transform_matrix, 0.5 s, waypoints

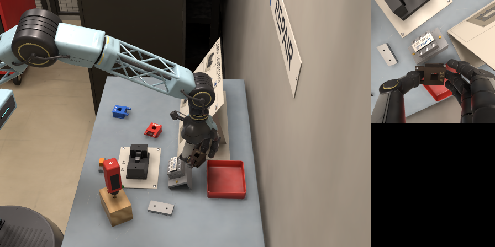R 875 79 117, -1 2 -100, 45 89 1, 43, tips 0 -32 176, 30 43 178, 0 34 180, -30 43 178. Base. Camera 998 -977 1186, -11 75 -66, 99 16 1
matrix: -0.892 0.452 -0.012 0.875 0.452 0.892 0.018 0.079 0.019 0.011 -1.000 0.117; gripper: 0.043; thumb: 0.000 -0.032 0.176; index: 0.030 0.043 0.178; middle: 0.000 0.034 0.180; ring: -0.030 0.043 0.178
base: 0.000 0.000 0.000

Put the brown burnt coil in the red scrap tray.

matrix: -1.000 0.005 -0.013 0.965 0.004 0.999 0.037 0.078 0.013 0.037 -0.999 0.094; gripper: 0.028; thumb: 0.000 -0.024 0.173; index: 0.030 0.042 0.178; middle: 0.000 0.022 0.178
